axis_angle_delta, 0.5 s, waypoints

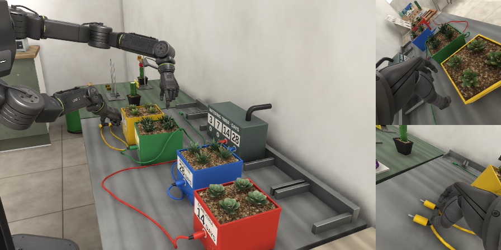R 367 289 832, -23 28 -93, 79 61 -1, 11, tips 14 23 91, 15 56 91, 6 37 62, -8 34 56, -18 33 50. L 600 273 948, -13 5 -99, -48 87 11, 45, tips 12 0 101, 13 -78 102, 5 -36 63, -8 -34 55, -18 -33 50. Base. Camera 837 -772 1300, -13 91 -38, 99 14 1

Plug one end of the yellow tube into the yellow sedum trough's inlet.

right position: 0.2 -0.2 -1.4; rotation: 0.32 -0.86 -0.40 0.1; thumb: 0.0 -0.1 0.0; index: 0.0 0.0 0.0; middle: 0.0 0.0 0.0; little: 0.0 0.0 0.0
left position: -0.1 0.0 0.0; gripper: 4.4; thumb: 0.0 0.0 0.0; index: 0.0 0.0 0.0; middle: 0.0 0.0 0.0; ring: 0.0 0.0 0.0; little: 0.0 0.0 -0.1
base: 0.0 0.0 0.0
